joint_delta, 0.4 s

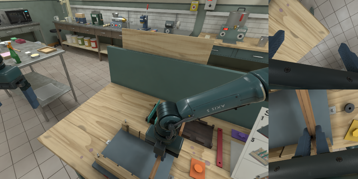R joints 103 27 -124 117 -91 60 117, 360 -95 119, -1 0 -100, -50 -87 1, 11. L joints 133 68 -125 104 -74 92 -149, 421 371 316, 1 0 -100, 0 100 0, 110. Torso joints 509. Base. Head 0 36. Camera 117 0 593, 81 0 -59, 0 -100 0

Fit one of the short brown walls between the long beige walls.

R496499498499495498500489 B500500500
